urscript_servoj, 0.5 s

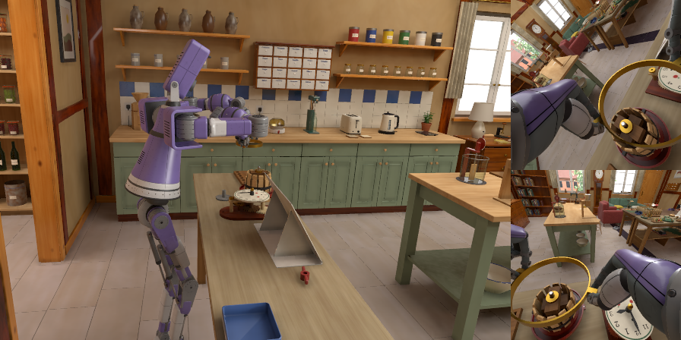R joints 101 21 -88 129 51 -115 158, 409 -2 335, 38 32 -86, 64 -76 0, 1, tips 16 35 124, 17 57 125, 7 45 63, -10 43 55. L joints 105 43 -87 93 88 -59 -1, 541 111 336, 8 7 -99, -65 76 0, 1, tips 15 -35 125, 16 -56 126, 7 -45 62, -11 -43 56. Torso joints 527. Base. Camera -614 -1761 779, 51 82 -27, 85 -52 5
servoj([1.7709, 0.3686, -1.5300, 2.2511, 0.8915, -2.0068, 2.7572]) # right
rq_move(253) # right
set_thumb([0.016, 0.035, 0.124]) # right
set_index([0.017, 0.057, 0.125]) # right
set_middle([0.007, 0.045, 0.063]) # right
set_ring([-0.010, 0.043, 0.055]) # right
servoj([1.8295, 0.7584, -1.5202, 1.6207, 1.5363, -1.0247, -0.0141]) # left
rq_move(253) # left
set_thumb([0.015, -0.035, 0.125]) # left
set_index([0.016, -0.056, 0.126]) # left
set_middle([0.007, -0.045, 0.062]) # left
set_ring([-0.011, -0.043, 0.056]) # left
set_torso([0.527])
set_base([0.000, 0.000, 0.0000])

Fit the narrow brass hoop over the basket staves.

servoj([1.7709, 0.3683, -1.5299, 2.2500, 0.8914, -2.0062, 2.7562]) # right
rq_move(255) # right
set_thumb([0.017, 0.050, 0.119]) # right
set_index([0.019, 0.041, 0.119]) # right
set_middle([0.007, 0.045, 0.062]) # right
servoj([1.8292, 0.7580, -1.5199, 1.6183, 1.5382, -1.0254, -0.0175]) # left
rq_move(255) # left
set_thumb([0.015, -0.053, 0.119]) # left
set_index([0.019, -0.039, 0.119]) # left
set_base([0.002, 0.006, 0.0073])
